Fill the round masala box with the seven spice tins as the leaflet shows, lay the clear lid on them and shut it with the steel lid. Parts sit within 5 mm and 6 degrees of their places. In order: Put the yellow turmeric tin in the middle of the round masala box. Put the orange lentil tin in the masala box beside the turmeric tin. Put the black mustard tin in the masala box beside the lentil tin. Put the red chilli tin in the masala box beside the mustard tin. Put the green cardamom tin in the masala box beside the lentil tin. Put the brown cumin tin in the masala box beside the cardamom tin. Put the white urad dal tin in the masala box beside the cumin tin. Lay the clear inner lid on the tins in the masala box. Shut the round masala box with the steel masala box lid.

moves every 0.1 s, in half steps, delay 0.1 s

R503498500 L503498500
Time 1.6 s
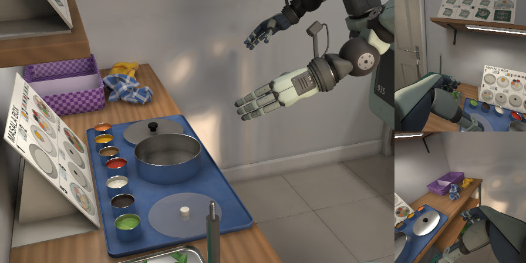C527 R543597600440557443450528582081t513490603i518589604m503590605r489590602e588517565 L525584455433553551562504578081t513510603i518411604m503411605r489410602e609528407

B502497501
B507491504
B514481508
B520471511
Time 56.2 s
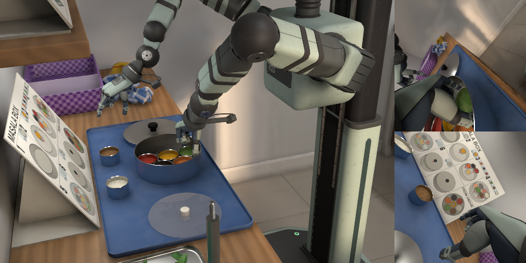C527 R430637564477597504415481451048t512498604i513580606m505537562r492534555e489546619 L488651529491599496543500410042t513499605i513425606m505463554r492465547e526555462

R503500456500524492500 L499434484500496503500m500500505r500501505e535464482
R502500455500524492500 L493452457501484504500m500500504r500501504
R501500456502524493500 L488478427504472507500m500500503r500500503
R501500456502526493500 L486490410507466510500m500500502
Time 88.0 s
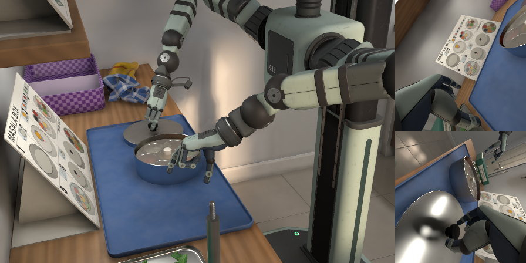C527 R459652574466594502494500400020t513517604i513562605m505537563r492534556e497559647 L490628459469594486595531495047t513502604i513420605m506463562r492466556e585565428

Rt500503499i500495499m500500499r500500499
Rt501510497i502489497m500500497r500500497
R501500501t501518495i502483494
Rm500500497
Rt501520494i502482494m500500497r500500498
Rt502520494r500500498
Rm500500497r500500498
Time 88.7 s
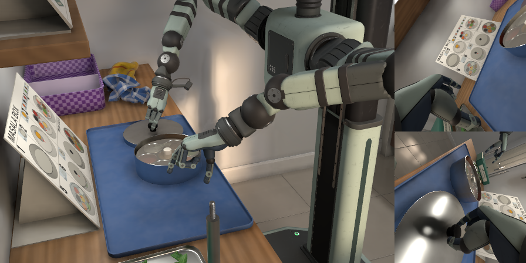C527 R460653574466594502495500400015t512520604i512558605m505537558r492534552e497560646 L490628459469594486595531495047t513502604i513420605m506463562r492466556e585565428

R499500501r500500498
hold
Rm500500498r500500498
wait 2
R501478501m500501498r500501498e511496509
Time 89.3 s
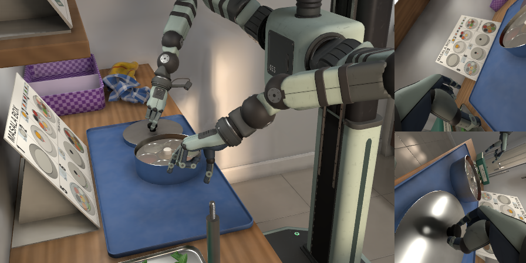C527 R459653574466594502495500400014t512520604i512558605m505537555r492534549e497560646 L490628459469594486595531495047t513502604i513420605m506463562r492466556e585565428

R501454501
R503432500
R504420496
R507424478r500501499
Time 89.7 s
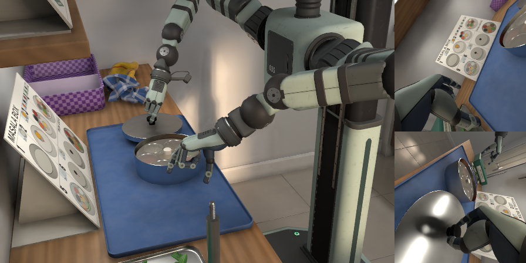C527 R459645575466594502495500400015t513520604i512558605m505538553r492535547e501557649 L490628459469594486595531495047t513502604i513420605m506463562r492466556e586565428

R509438454
R513464426
R516488404
R520504395
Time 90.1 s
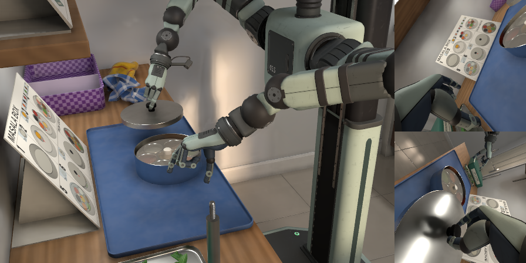C527 R461632566465594502495500400015t513520604i512558605m505538553r492536547e501547642 L490628459469594486595531495047t513502604i513420605m506463562r492466556e585565428

R522506393
R522504396
R522504396e466494395
R520504409
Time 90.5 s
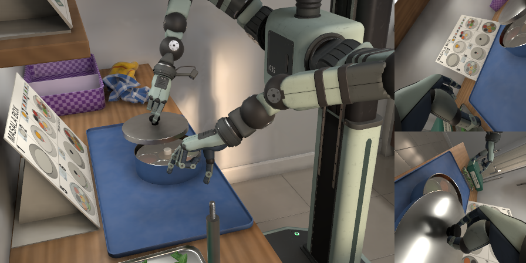C527 R465633543466594502494500400015t513520604i512558605m505538553r492536547e492541619 L490628459469594486595531495047t513502604i513420605m506463562r492466556e585565428

R516504426
R511500450
R507500469
R505502482
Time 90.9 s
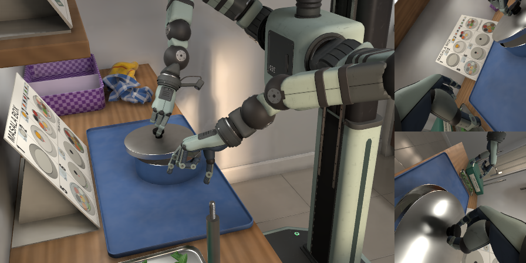C527 R469634527466594502494500400015t513520604i512558605m505538553r492536547e490541603 L490629459469594486595531495047t513502604i513420605m506463562r492466556e586565428

R503502486
R503500492
hold
hold
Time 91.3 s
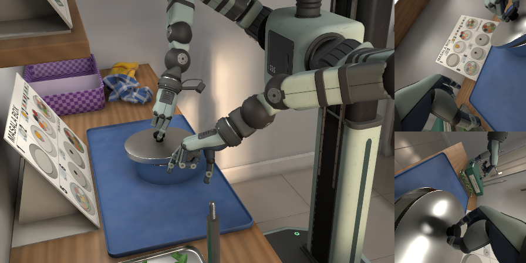C527 R469635523466594502495500400015t513520604i512558605m505538553r492536547e489542599 L490628459469594486595531495047t513502604i513420605m506463562r492466556e586565428

hold
hold
hold
Rt500519494
hold
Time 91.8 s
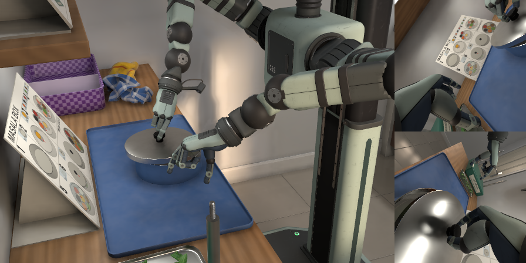C527 R469635523465594502495500400015t513520604i512558605m505538553r492536547e489542599 L490628459469594486595531495047t513502604i513420605m506463562r492466556e586565428

hold
hold
hold
hold
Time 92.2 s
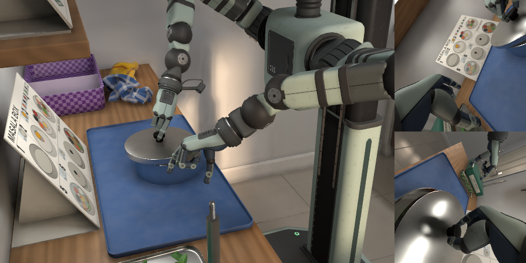C527 R469635523465594502495500400015t512520604i512558605m505538553r492536547e489542599 L490628459469594486595531495047t513502604i513420605m506463562r492466556e586565428

R501498504
hold
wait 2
R511498503
R520500504
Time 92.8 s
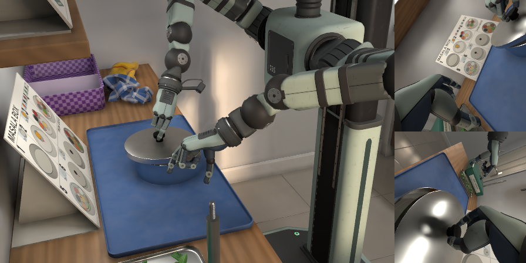C527 R469635524466594502495500400015t512520604i512558605m505538553r492536547e489542599 L490628459469594486595531495047t513502604i513420605m506463562r492466556e586565428

R525502504
R522504504
R517506504
R507508502
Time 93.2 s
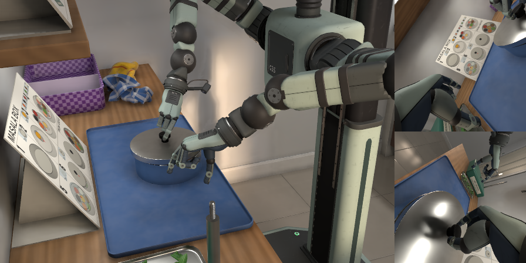C527 R473636524465594502495500400015t512520604i512558605m505538553r492536547e490541598 L490628459469594486595531495047t513502604i513420605m506463562r492466556e586565428

R503508503
R501510501
R501510501
R501510501
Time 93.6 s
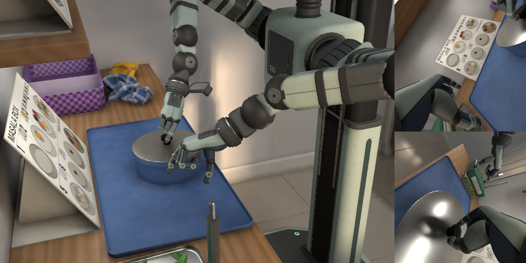C527 R474638524466594502495500400015t512520604i512558605m505538553r492536547e489542597 L490628459469594486595531495047t513502604i513420605m506463562r492466556e586565428

R501510501
R503508503
R501506501
hold
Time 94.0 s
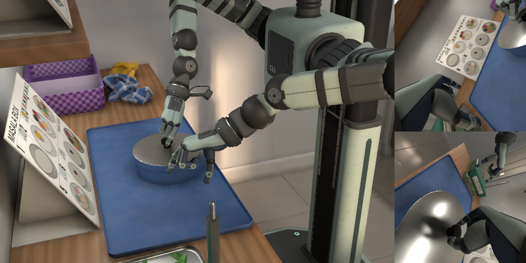C527 R474640524465594502495500400015t512520604i512558605m505538553r492536547e488544596 L490628459469594486595531495047t513502604i513420605m506463562r492466556e586565428

R501504501
hold
hold
R501498501
Rt503520495
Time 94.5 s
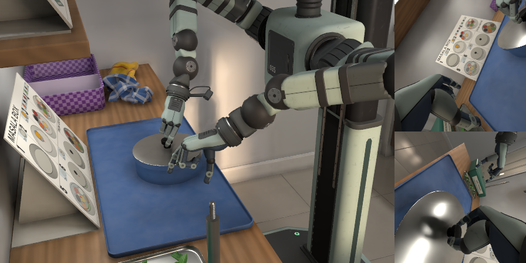C527 R474640524465594502494500400015t511520604i512558605m505538553r492536547e488544596 L491628459469594486595531495047t513502604i513420605m506463562r492466556e585565428

hold
hold
R501498501
hold
hold
hold
R501498501
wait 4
Rt501511498i502490498
Rt500501500i500499500
Rt500499500i500501500
hold
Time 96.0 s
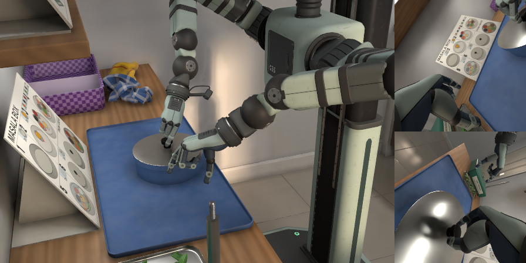C527 R474640524465594502495500400018t512518605i512559605m505538553r492536547e488543596 L490628459469594486595531495047t513502604i513420605m506463562r492466556e586565428

Ri500501500
Rt500499500i500501500
Rt500496500i500504500
Rt500493499i500506500m500499504r500499504
Rt500495500m500500505r500498506
Rm500500505r500498507
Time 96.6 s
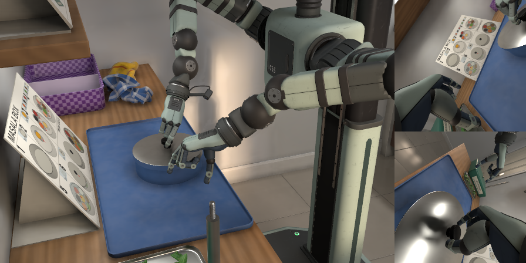C527 R474640524465594502495500400025t512513604i512564605m505537555r492535549e488543596 L490628459469594486595531495047t513502604i513420605m506463562r492466556e586565428

Rt501500500m500500505
Rm500499504r500500503
R501490504t500498500i500503500m500499503
R501472507i500504500m500500502
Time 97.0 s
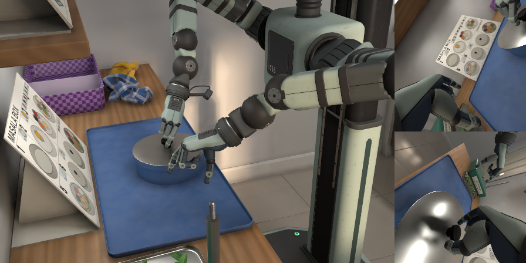C527 R474640524465594502495500400026t513512604i512566605m505537561r492534555e488543596 L490628459469594486595531495047t513502604i513420605m506463562r492466556e586565428

R503454521t500498500
R503442548t500495500i500505500
R502440574t500492500i500507500
R502444591t500490500i500510500
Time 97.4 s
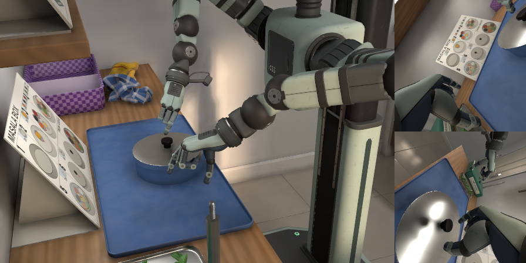C527 R474630530465594502495500400033t512508604i512571605m505537562r492534555e492538604 L490628459469594486595531495047t513502604i513420605m506463562r492466556e586565428

R503448598t500492500
R504450599e557502619
R505456588e555512604
R504468567e543514577
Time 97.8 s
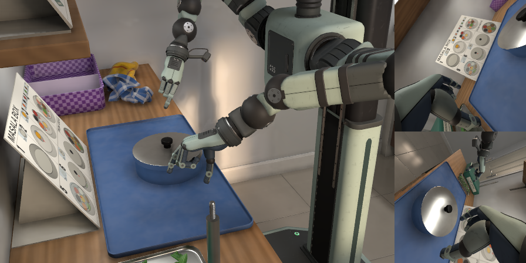C527 R474619550465594501495499400047t512499604i512580605m505537562r492534555e502535628 L490628459469594486595531495047t513502604i513420605m506463562r492466556e586565428

R503480538e528510542
R502490517
hold
hold
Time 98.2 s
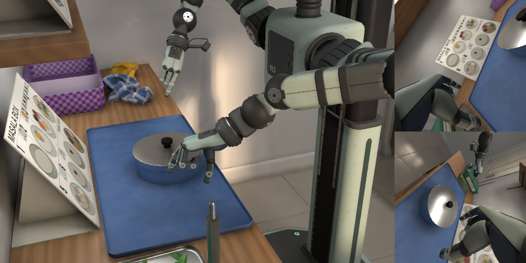C527 R475616557465594501495500400047t512498604i512580605m505537562r492534555e509537640 L490628459469594486595531495047t513502604i513420605m506463562r492466556e585565428

R501500501
R501500501500502500500
hold
hold
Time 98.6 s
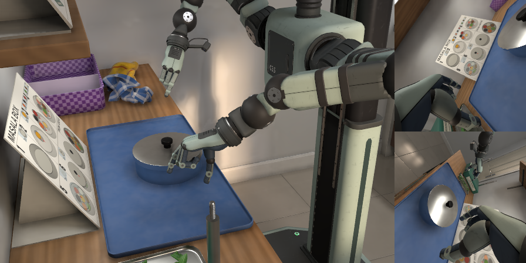C527 R475616557466594502494500400047t512498604i512580605m505537562r492534555e509537640 L490628459469594486595531495047t513502604i513420605m506463562r492466556e585565428

hold
hold
hold
hold
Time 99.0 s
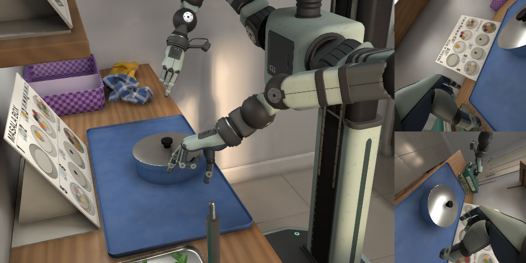C527 R475616557466594502494500400047t512498604i512580605m505537562r492534555e509537640 L490628459469594486595531495047t513502604i513420605m506463562r492466556e585565428

hold
hold
hold
hold
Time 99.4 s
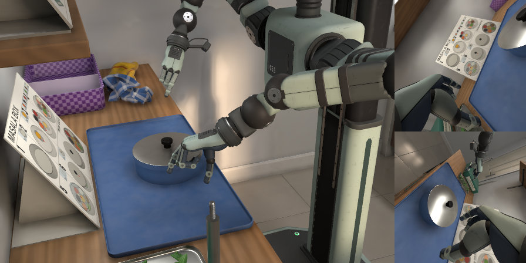C527 R475616557466594502494500400047t512498604i512580605m505537562r492534555e509537640 L490628459469594486595531495047t513502604i513420605m506463562r492466556e585565428

done
